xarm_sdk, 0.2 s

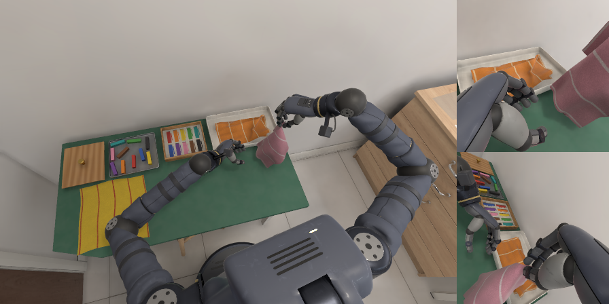R 490 -215 286, 12 12 -99, 71 68 17, 0, tips 15 39 124, 21 54 125, 4 55 125, -13 49 121, -27 51 109. L 503 -94 93, -21 -68 -70, -96 28 1, 40, tips 15 -20 124, 21 -74 125, 4 -75 125, -13 -74 122, -28 -76 109. Base. Camera 110 106 924, 45 -16 -88, -28 -96 3
right.set_servo_cartesian([489.5, -214.7, 285.6, 170.4, -0.4, 133.6])
right.set_gripper_position(3)
right.move_thumb(15.1, 39.4, 124.4)
right.move_index(21.0, 54.1, 125.4)
right.move_middle(3.6, 55.3, 124.7)
right.move_ring(-12.8, 49.1, 121.4)
right.move_little(-27.5, 50.9, 109.2)
left.set_servo_cartesian([503.2, -93.6, 92.7, 179.4, -45.5, -106.1])
left.set_gripper_position(353)
left.move_thumb(14.5, -19.6, 123.9)
left.move_index(21.1, -74.4, 125.3)
left.move_middle(3.7, -74.5, 125.0)
left.move_ring(-13.0, -74.5, 121.8)
left.move_little(-27.9, -76.2, 109.5)
base.move(0.0, 0.0, 0.0)

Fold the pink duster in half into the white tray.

right.set_servo_cartesian([489.6, -214.8, 285.6, 170.4, -0.4, 133.7])
right.set_gripper_position(0)
right.move_thumb(15.0, 40.2, 123.6)
right.move_index(21.0, 54.0, 125.0)
right.move_middle(3.6, 55.2, 124.6)
right.move_ring(-12.7, 49.7, 121.4)
right.move_little(-27.0, 51.6, 109.2)
left.set_servo_cartesian([515.2, -102.4, 93.6, 179.4, -45.5, -112.6])
left.set_gripper_position(355)
left.move_thumb(14.7, -19.7, 123.9)
left.move_index(21.1, -73.8, 125.3)
left.move_middle(3.7, -74.6, 124.9)
left.move_ring(-12.9, -73.9, 121.8)
left.move_little(-27.8, -76.1, 109.5)
